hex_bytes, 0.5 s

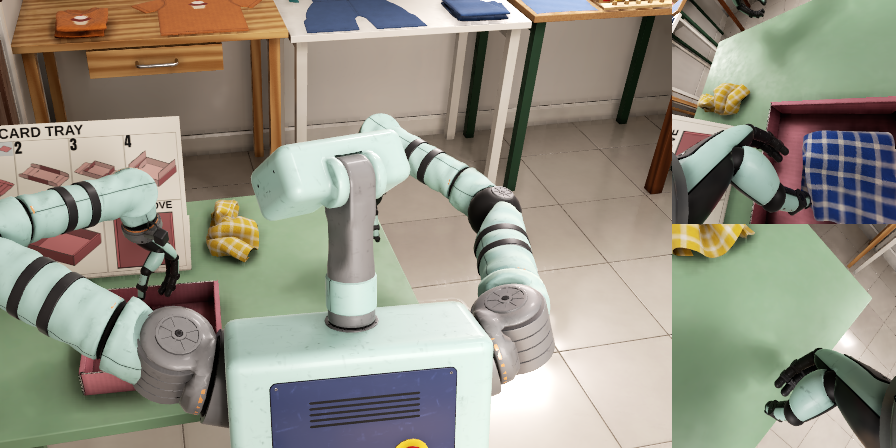R 101 908 1269, 13 70 -70, -12 71 70, 18, tips 13 24 105, 18 55 105, 3 54 106. L -290 882 1048, -22 88 -42, -46 -47 -75, 50, tips 13 -8 105, 17 -71 105, 3 -71 105. Base. Camera 972, 2 57 82, 100 -3 0

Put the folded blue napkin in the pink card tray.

800800800800800800C8B800800800800800800800800800824830817A0C678ADD60A800800800800800800800800800800800800
